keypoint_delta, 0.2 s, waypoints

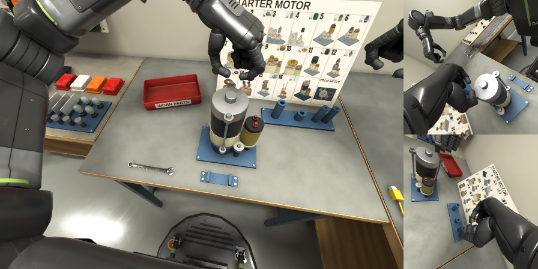R 344 204 264, 0 100 0, -63 0 78, 8, tips 17 30 106, 18 64 108, 6 43 74, -10 41 66, -21 39 60. L 62 214 272, 11 99 -5, -89 12 44, 7, tips 18 -31 106, 18 -63 108, 6 -43 74, -10 -40 66, -22 -39 59. Base. Camera 1266, -2 84 54, 100 3 0

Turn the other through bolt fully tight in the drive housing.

R500500500503500497497500504t500500500i500500500m500500500r500500500l500500499 L497502485495500501506499507t500500500i500500500m500500500r500500500l500500500 B500500500
